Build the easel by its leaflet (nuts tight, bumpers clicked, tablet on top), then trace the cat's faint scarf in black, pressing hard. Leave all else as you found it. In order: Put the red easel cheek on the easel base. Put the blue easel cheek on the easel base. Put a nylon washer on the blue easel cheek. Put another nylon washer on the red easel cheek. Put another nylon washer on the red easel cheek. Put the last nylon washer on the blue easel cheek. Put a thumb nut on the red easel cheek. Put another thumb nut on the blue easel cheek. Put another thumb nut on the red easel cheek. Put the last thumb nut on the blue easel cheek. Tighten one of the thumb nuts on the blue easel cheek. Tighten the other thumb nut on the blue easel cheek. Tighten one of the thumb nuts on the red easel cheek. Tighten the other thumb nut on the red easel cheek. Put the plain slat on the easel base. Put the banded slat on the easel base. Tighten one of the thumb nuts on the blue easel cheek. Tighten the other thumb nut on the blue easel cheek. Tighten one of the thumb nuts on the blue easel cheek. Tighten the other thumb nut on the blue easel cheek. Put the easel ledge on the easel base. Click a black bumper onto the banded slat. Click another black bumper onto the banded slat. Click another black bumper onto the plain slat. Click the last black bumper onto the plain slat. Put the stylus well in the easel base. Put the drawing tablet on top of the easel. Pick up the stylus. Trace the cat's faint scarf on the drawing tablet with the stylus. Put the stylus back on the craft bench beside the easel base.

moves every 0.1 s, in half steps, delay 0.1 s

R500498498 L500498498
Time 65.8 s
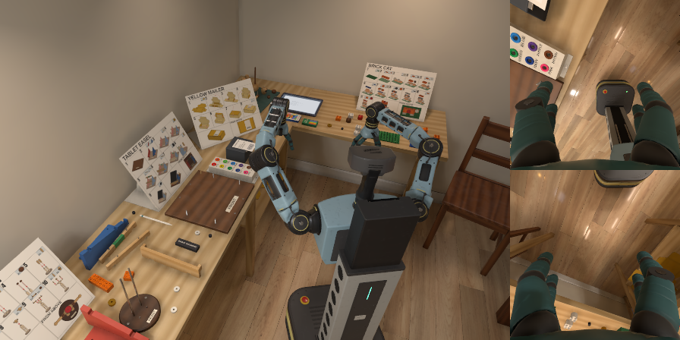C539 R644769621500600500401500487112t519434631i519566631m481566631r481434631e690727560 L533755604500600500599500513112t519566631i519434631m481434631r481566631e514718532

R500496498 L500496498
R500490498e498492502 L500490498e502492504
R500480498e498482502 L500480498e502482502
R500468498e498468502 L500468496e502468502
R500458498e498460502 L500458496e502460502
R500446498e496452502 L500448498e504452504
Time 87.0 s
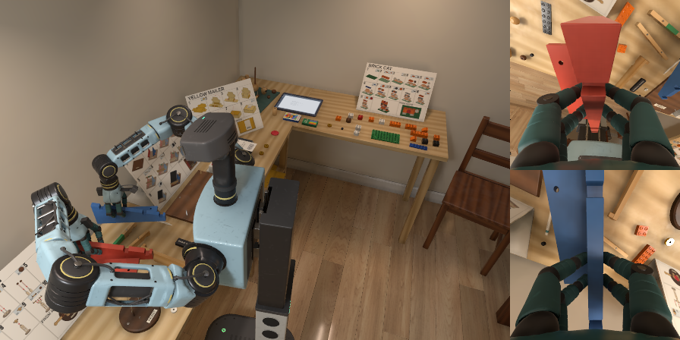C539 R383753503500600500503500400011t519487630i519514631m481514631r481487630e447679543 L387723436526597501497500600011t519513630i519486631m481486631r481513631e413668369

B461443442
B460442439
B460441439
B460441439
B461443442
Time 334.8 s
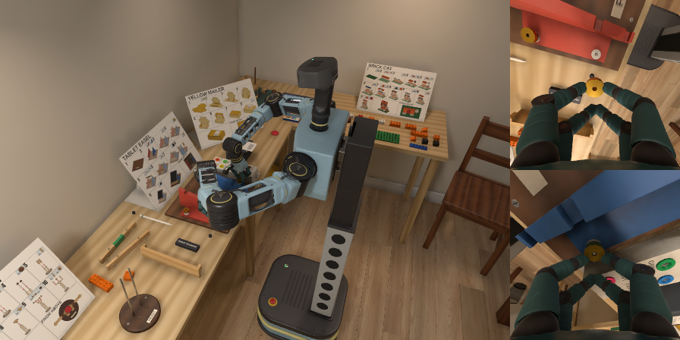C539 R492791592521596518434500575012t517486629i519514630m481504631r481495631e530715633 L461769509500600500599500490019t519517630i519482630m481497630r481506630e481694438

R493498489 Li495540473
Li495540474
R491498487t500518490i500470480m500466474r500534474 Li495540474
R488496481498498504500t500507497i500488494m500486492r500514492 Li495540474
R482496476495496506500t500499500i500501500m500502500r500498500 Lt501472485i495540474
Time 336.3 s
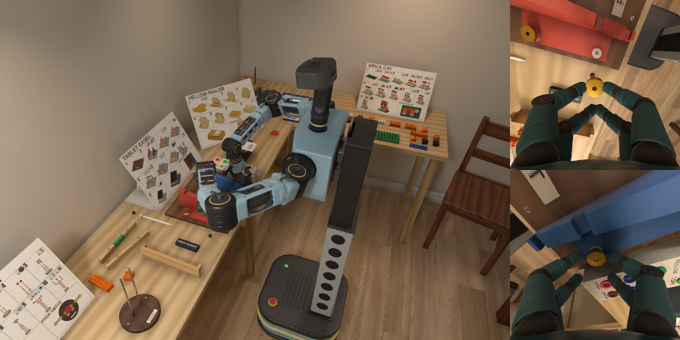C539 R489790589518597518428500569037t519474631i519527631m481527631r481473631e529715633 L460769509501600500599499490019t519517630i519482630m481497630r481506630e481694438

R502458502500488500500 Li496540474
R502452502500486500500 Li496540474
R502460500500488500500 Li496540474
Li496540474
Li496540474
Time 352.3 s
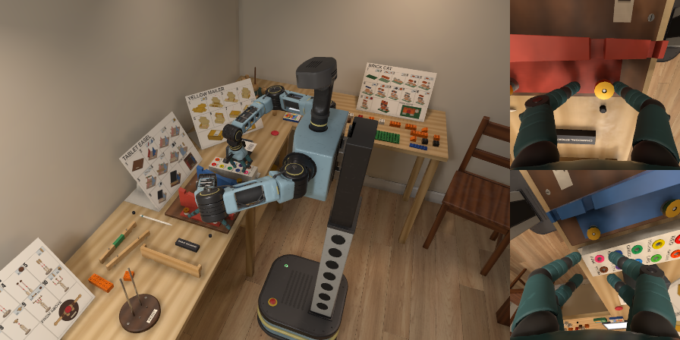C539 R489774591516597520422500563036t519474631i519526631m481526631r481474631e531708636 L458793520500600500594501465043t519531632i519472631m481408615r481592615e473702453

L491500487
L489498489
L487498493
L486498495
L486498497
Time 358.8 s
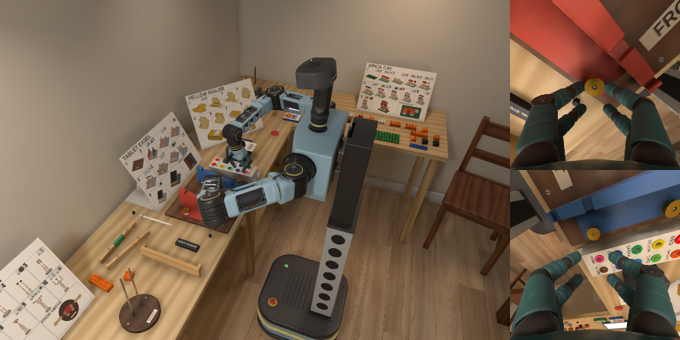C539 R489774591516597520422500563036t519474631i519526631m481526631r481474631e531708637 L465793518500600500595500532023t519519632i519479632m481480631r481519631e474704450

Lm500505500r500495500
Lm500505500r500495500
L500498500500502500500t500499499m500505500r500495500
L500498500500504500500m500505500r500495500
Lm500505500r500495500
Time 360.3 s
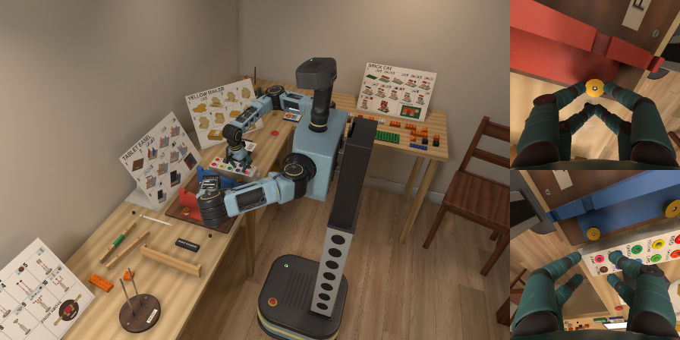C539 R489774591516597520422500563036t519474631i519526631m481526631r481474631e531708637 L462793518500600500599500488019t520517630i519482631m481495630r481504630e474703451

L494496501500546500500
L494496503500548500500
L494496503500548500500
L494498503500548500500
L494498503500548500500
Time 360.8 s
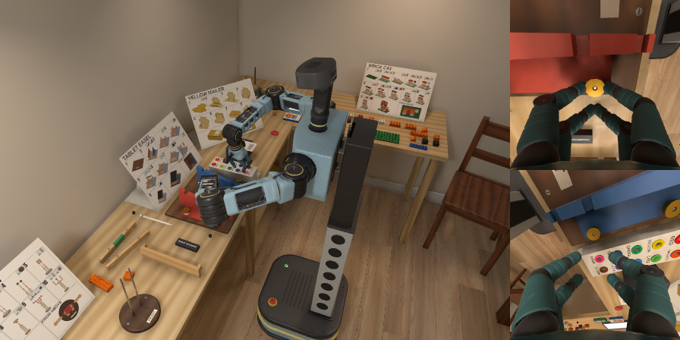C539 R489774591516597520422500563036t519474631i519526631m481526631r481474631e531708637 L461793518500600500589500455019t520517630i519482631m481495630r481504630e473702452

L495498506500548500500
L495496506500548500500
L495496506500548500500e495490512
L495498506500548500500
L497498506500546500500t498471485i501543471
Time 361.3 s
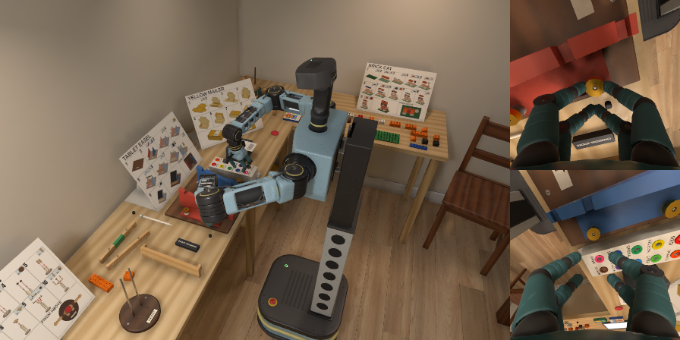C539 R489774591516597520422500563036t519474631i519526631m481526631r481474631e531708637 L459793519500600500569500428019t521517630i519482631m481495630r481504630e472701453

L499498506500534500500i501543471
L503498506i501542471
Li501542471
Li501542471
Li501542471
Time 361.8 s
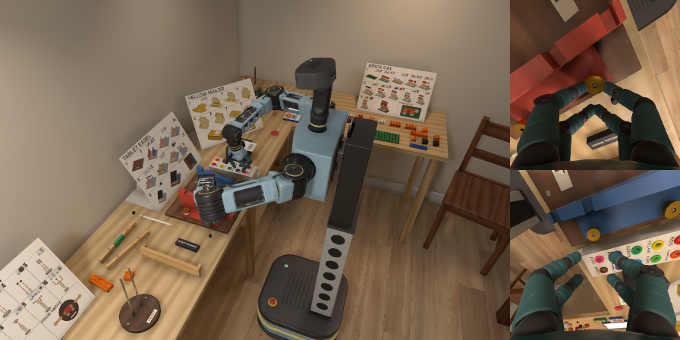C539 R489774591516597520422500563036t519474631i519526631m481526631r481474631e531708637 L458793519500600500558500419018t519517630i519483631m481495630r481504630e472701454

Li501542471
L504498502500500500500i501542471
Li501542471
L504498502i501542471
Li501542471
L502498500i501542471
Li501542471
Lm500536469r500464469
L504498502m500535469r500465469
Lm500534469
L502498500r500466469
Lm500533469r500467469
Lm500532469r500468469
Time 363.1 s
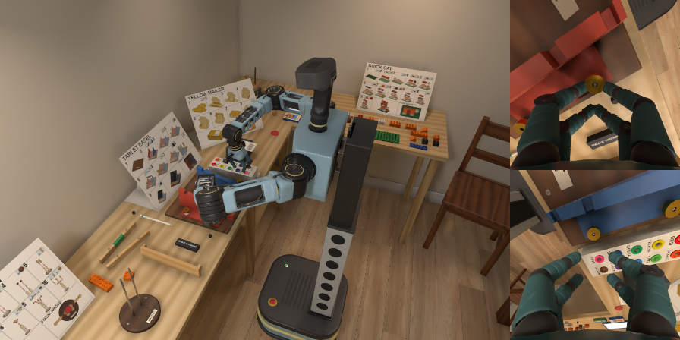C539 R489774591516597520422500563036t519474631i519526631m481526631r481474631e531708637 L458793519500600500559500419017t519517630i519483631m481495629r481504629e472701453

Lm500531470r500469470
L508498503t500483493i500527486m500519485r500481485
L515496510500498500500t501500500i500503499m500498499r500502499
L527496515500496498500t501512504i500489503m500491502r500509502
L527494515t501513503i500488503m500490502r500511502
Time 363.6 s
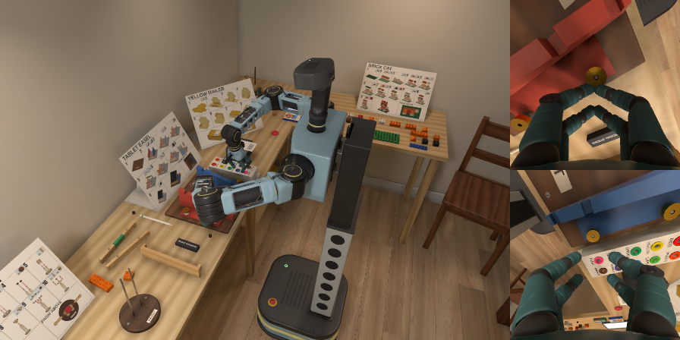C539 R488774590516597520422500563036t519474631i519526631m481526631r481474631e531708637 L456793518499600499559500419004t517510628i519490629m481493627r481506627e472701453

L523498512502496498500t501513501i500486501m500484502r500516502
L508498505500494500500t501510500i500491500m500485502r500516502
L500502498500494500500i500494500m500488502r500512502
L498500496500494500500t501500501i500499501
L502500496500484500500t500497501i500501500m500497501
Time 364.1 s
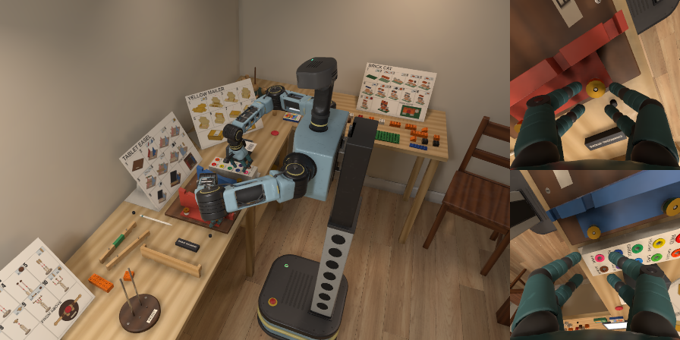C539 R489774591516597520422500563036t519474631i519526631m481526631r481474631e531708637 L459793520500600500562500421038t518528630i519474631m481475630r481525630e472701454

L507498495500460500500i500502500m500500501r500501501
L511498495500438500500
L513498493500424500500m500501500r500499500
L515500493500418500500e503500492
L515500493500418500500m500501500
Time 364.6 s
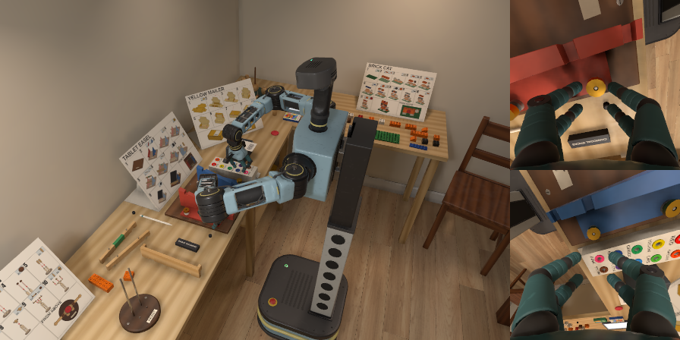C539 R489774591516597520422500563036t519474631i519526631m481526631r481474631e531708637 L460792519500600500582500443034t518525631i519475631m481474631r481527631e473702452

L515500495500418500500r500499500
L516498498500418500500
L516498500500418500500m500501500r500499500
L516498502500418500500r500499500
L514500501500428500500e500504500
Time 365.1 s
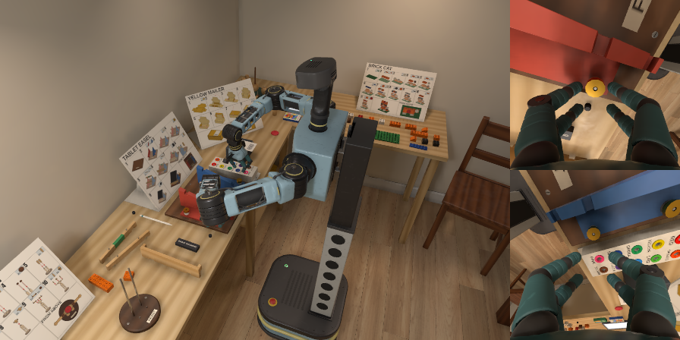C539 R489774591516597520422500563036t519474631i519526631m481526631r481474631e531708637 L463792518500600500600500500033t518525631i519475631m481475631r481526631e474703451

L508498501500452500500
hold
L502498500
hold
hold
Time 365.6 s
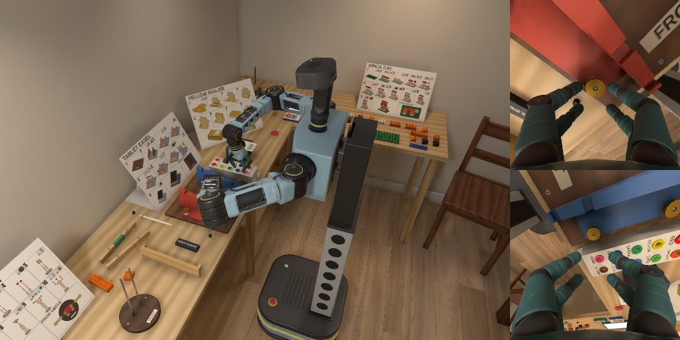C539 R489774591516597520422500563036t519474631i519526631m481526631r481474631e531708637 L464792518500600500594500533033t518525631i519475631m481475631r481525631e474704450

Lt500495500i500505500m500505500r500495500
L502500500500502500500
Lt500495500i500505500m500505500r500495500
L502500500500504500500t500495500i500505500m500505500r500495500
Lt500499500i500505500m500505500r500495500
L502498500500504502500i500500499m500505500r500495500
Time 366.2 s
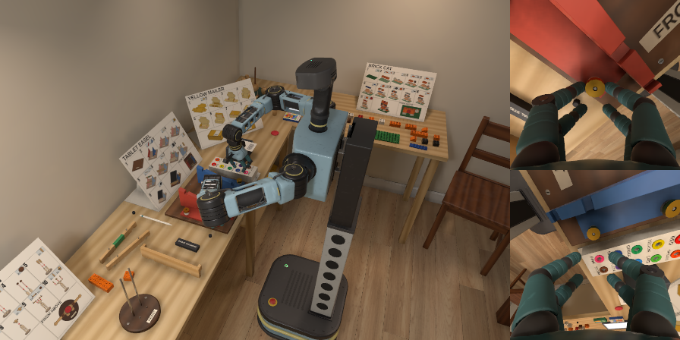C539 R489774591516597520422500563036t519474631i519526631m481526631r481474631e531708637 L464793518501600500595499532024t518520632i519480632m481481631r481519631e474704450

Li500500499m500505500r500495500
L502498500500504500500t500500499m500505500r500495500
Lm500505500r500495500
Lm500505500r500495500
L500500498500502500500m500505500r500495500
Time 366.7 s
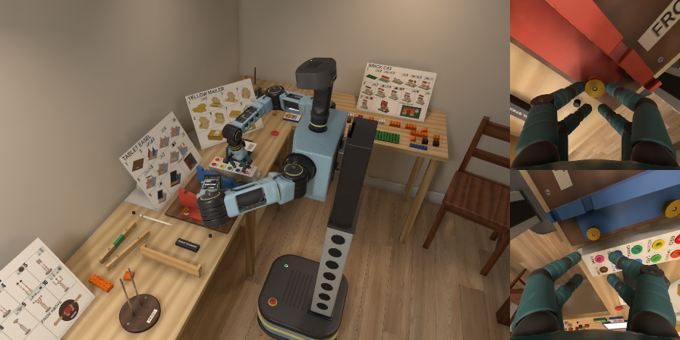C539 R489774591516597520422500563036t519474631i519526631m481526631r481474631e531708637 L464792518500600500596500529025t518521631i519479631m481489631r481511631e474704450

L500500498500506500500m500505500r500495500
L498500498500518500500m500505500r500495500
L498498500500532502500t500494498i500509497m500508496r500492496
L496498500500542502500t500482493i500527489m500524485r500476485
L494498499500546500500t500473486i500539476m500536471r500464471
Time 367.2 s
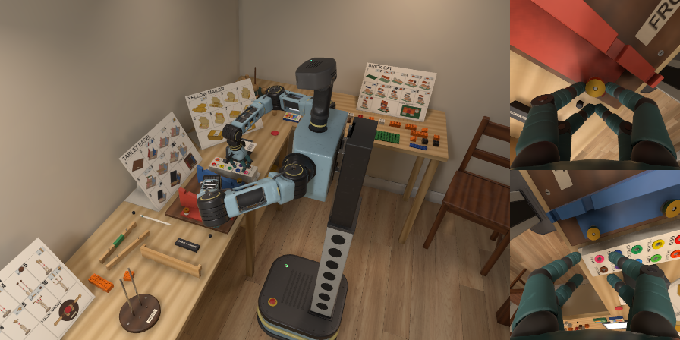C539 R489774591516597520422500563036t519474631i519526631m481526631r481474631e531708637 L464793518500600500599500515021t518519630i519481630m481495630r481505630e474704450

L494498499500546500500t500472485i500541473m500537468r500463468
L494498499500546500500t500472485m500537468r500463468e498492504
L494498501500546500500i500541473
L494498501500548500500
L494498501500548500500t499473486
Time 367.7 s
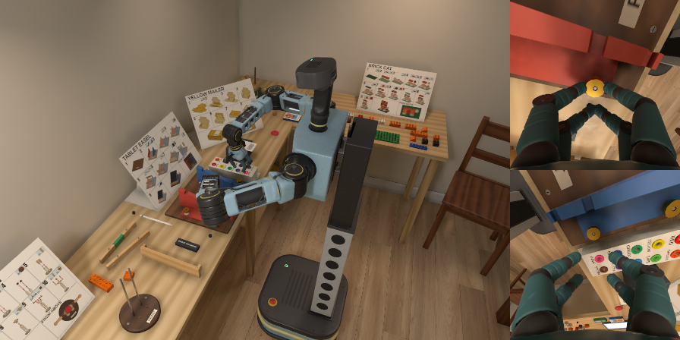C539 R489774591516597520422500563036t519474631i519526631m481526631r481474631e531708637 L462793518500600500598500481019t520518629i519482630m481495630r481505630e473703451

L494498501500546500500
L496498502500538500500
L496498496500528500500
L497498494500520500500
L497498494500516500500
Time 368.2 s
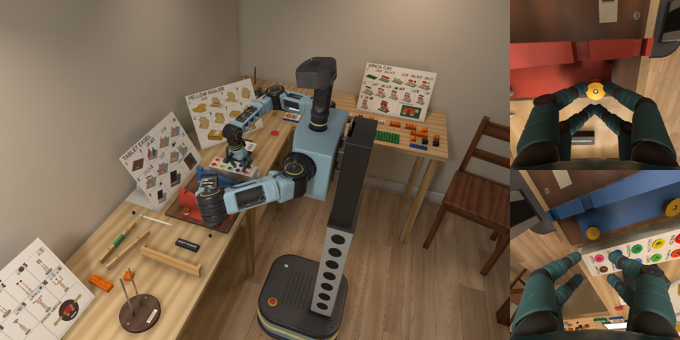C539 R489774591516597520422500563036t519474631i519526631m481526631r481474631e531708637 L461793520500600500591500458018t520518629i519484630m481495630r481505630e473703452

L497498494500516500500
L497498494500516500500
L497498494500516500500
L495498493500516500500
L493498489500516500500
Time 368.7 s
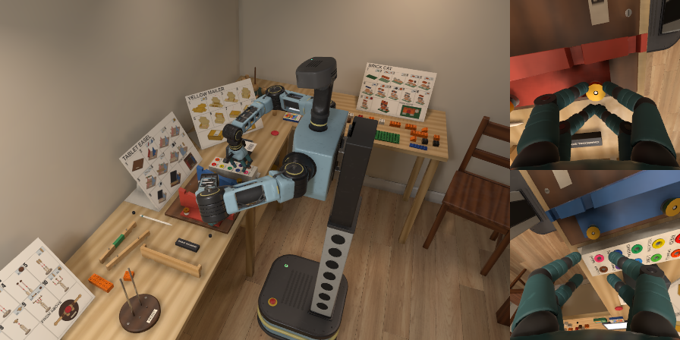C539 R490774592516597519422500563036t519474631i519526631m481526631r481474631e531708637 L461793520500600500585500448016t520517629i519485630m481495630r481505630e473703452

L493498489500516500500e498490504
L493498489500516500500e497490506
L493498489498516502500e497492506
L491498491498524502500
L489498491500534502500
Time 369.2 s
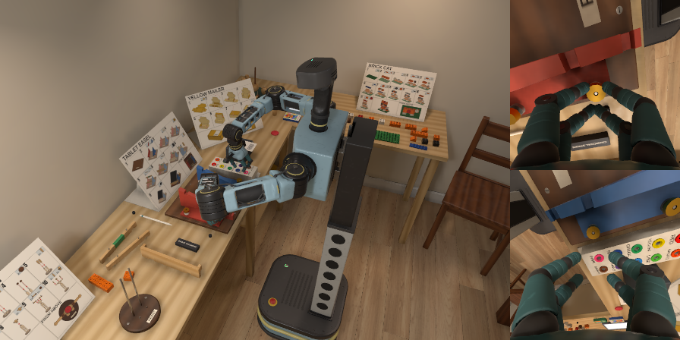C539 R490774592516597519422500563036t519474631i519526631m481526631r481474631e531708637 L461793521500600500577500436015t520516629i519485630m481495630r481505630e472702454

L489498491500534500500
L489498489500526500500
L489498489498520500500
L485498487498516502500
L485498487500516502500
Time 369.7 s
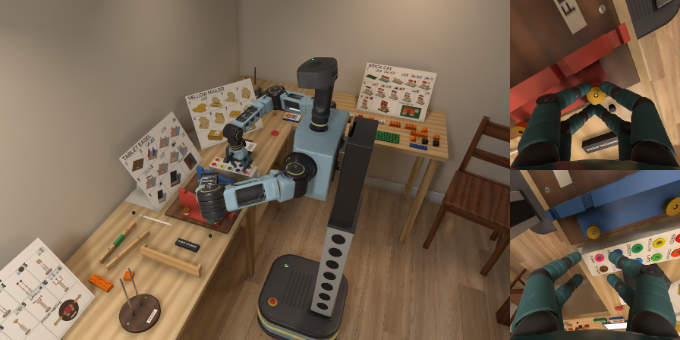C539 R490774592516597519422500563036t519474631i519526631m481526631r481474631e531708636 L461793522501600500564500423010t520514629i519488629m481495630r481505630e472702454

L485498487500514502500
hold
hold
Li500535475
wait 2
L498500496500500500500
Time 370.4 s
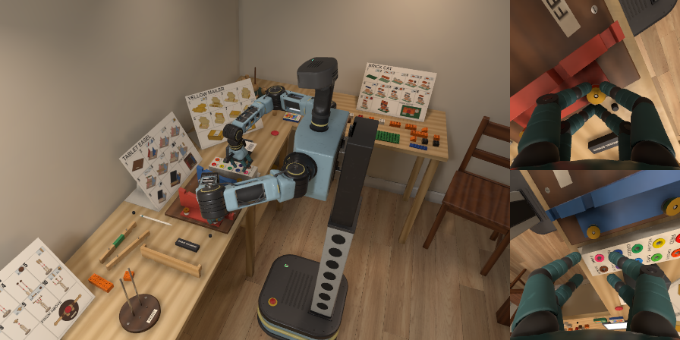C539 R490774592516597519422500563036t519474631i519526631m481526631r481474631e530708636 L461793522500600500558500418009t520513628i519488629m481495630r481505630e472702454

hold
hold
Lt499484491i500528479m500539467r500461467
Lt499487493i500526480
Lt499487494
L487502485t499490496i500523484m500535472r500465472
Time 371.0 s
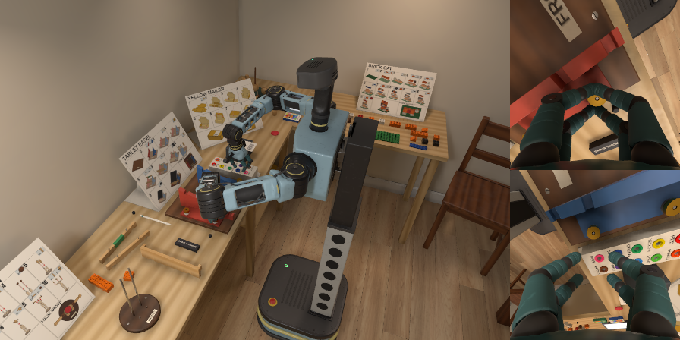C539 R490774591516597519422500563036t519474631i519526631m481526631r481474631e531708636 L462792523501600501557500418000t519503624i519496626m481495630r481504630e472702455

L482502480498496502500t499503502i500506496m500515489r500485489
L478502478498494502500t499519506i500485504m500488500r500512500
L478502478498492502500t499524506i500476505m500478501r500523501
L480504476498492502500t499528507i500472506m500479502
L486506475498492502500t498528506i500482503r500514501
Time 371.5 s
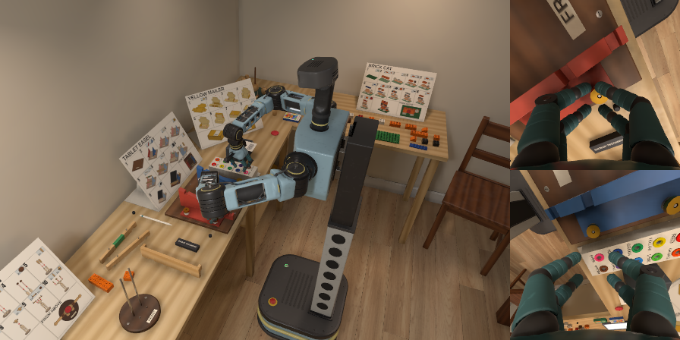C539 R490774592516597519422500563036t519474631i519526631m481526631r481474631e531708636 L461791523501600501560501420014t522510626i519480630m481479631r481521631e472702454

L488508475498494502500t497528506i500491501m500494500
L490510477496494502500t496528505m500499500r500501500
L501504492498482500500t498504501i500502500
L510496499498456502500t499492499i500503500
L514496497498434502500t500489499i500503500r500499500
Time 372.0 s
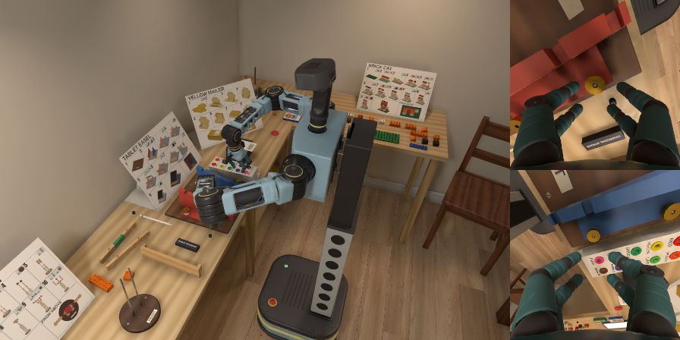C539 R489774590516597520422500563036t519474631i519526631m481526631r481474631e530708636 L459793519501600500566500425048t518536632i519472631m481474631r481526631e472702453

L515498493500420502500t500492499i500502500e503502494
L515500491500418500500m500501500e503502494
L513500493500418500500t500497500i500502500r500499500e503504494
L515500495500418500500e503502492
L516498498500416500500
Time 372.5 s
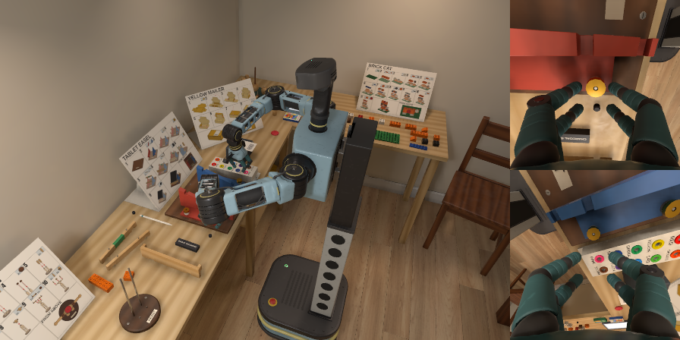C539 R489774591516597520422500563036t519474631i519526631m481526631r481474631e531708637 L461793518500600500596500472034t518525631i519475631m481475631r481525631e473702452

L516498500500416500500
L516498502500416500500
L512500501500432500500
L510500501500458500500
hold
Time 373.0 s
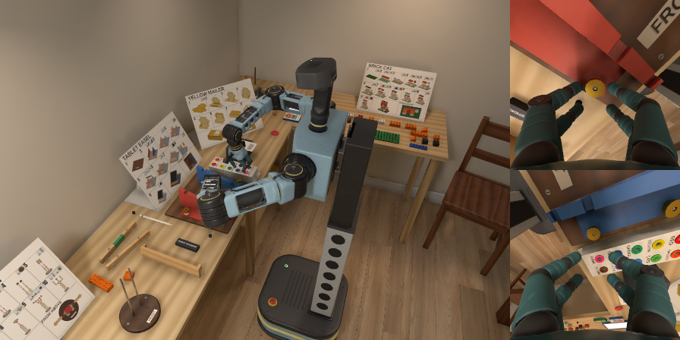C539 R489774591516597520422500563036t519474631i519526631m481526631r481474631e531708637 L464793518500600500595500531033t518524631i519475631m481475631r481525631e474704450

hold
L502498500
hold
Lt500495500i500506500m500505500r500496500
hold
L502500500500502500500t500495500i500506500r500496500
Lt500495500i500506500m500505500r500496500
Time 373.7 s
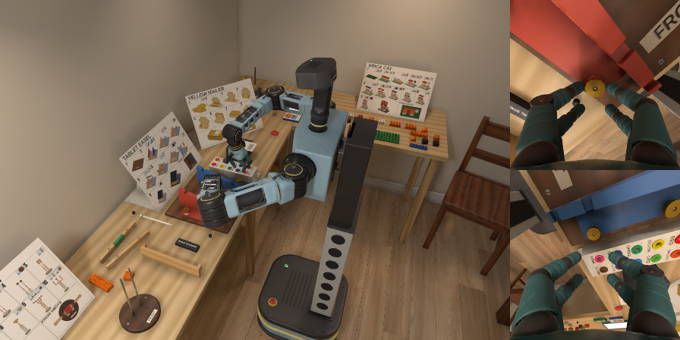C539 R489774591516597520422500563036t519474631i519526631m481526631r481474631e531708637 L464792518500600500594500533025t518521631i519480631m481479631r481522631e474704450

L502500500500504500500t501500500i500501499r500496500
Lm500504500r500496500
L500498500m500504500r500496500
L500498500500502500500m500504500r500496500
L500498500500504500500m500504500r500496500
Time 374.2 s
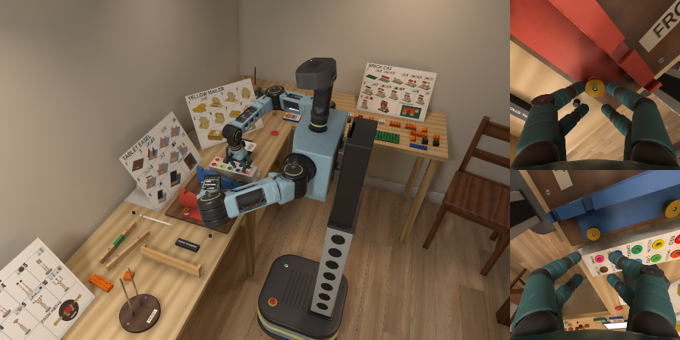C539 R489774591516597520422500563036t519474631i519526631m481526631r481474631e531708637 L464793518500600500595500531025t519521631i519480631m481484631r481516631e474704450

Li500500501m500504500r500496500
Lm500504500r500496500
L502498500500502502500m500504500r500496500
L502500500500506502500i500500499m500504500r500496500
L500500500500518500500m500504500r500496500
